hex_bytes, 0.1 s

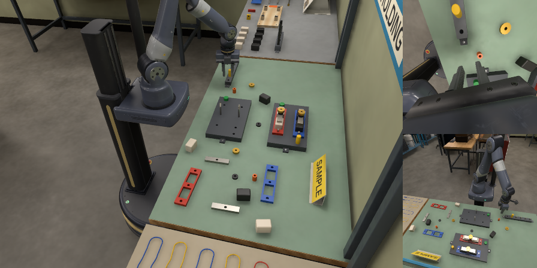R 83 866 1387, 1 100 0, 99 -1 -10, 29. Base. Camera 1816, -4 67 74, 100 6 0

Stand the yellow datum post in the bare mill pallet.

93180D7EE800800800BC1800800800
